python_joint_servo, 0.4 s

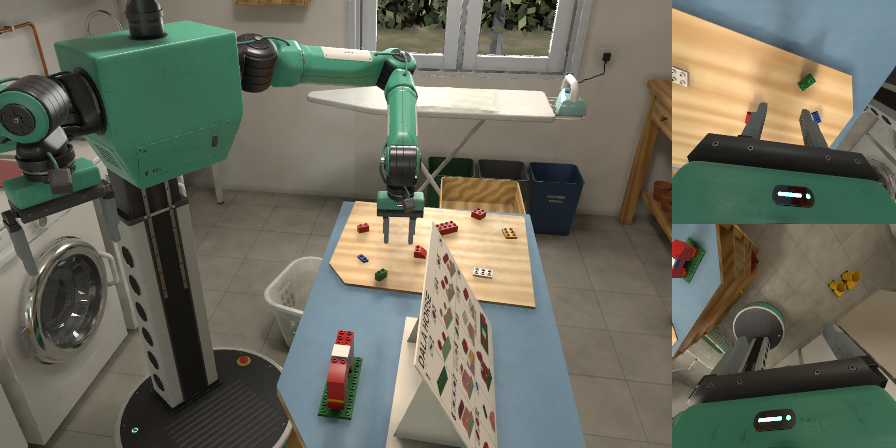R joints 124 74 -107 122 -74 98 -132, 444 -368 413, 0 0 -100, 0 -100 0, 110. L joints 66 69 -91 116 -108 73 0, 462 361 111, -1 0 -100, -77 -64 0, 49. Torso joints 780. Base. Camera 1193 -569 840, -62 60 -50, 71 71 -2
right.servo_j([2.156, 1.283, -1.876, 2.131, -1.297, 1.702, -2.301])
right.gripper.move(0.110)
left.servo_j([1.154, 1.206, -1.588, 2.021, -1.889, 1.279, -0.008])
left.gripper.move(0.049)
torso.move(0.780)
base.move(0.000, 0.000, 0.000)

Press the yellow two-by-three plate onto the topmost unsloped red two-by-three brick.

right.servo_j([2.154, 1.284, -1.877, 2.133, -1.299, 1.700, -2.301])
left.servo_j([1.168, 1.293, -1.592, 1.782, -1.779, 1.207, -0.306])
torso.move(0.781)
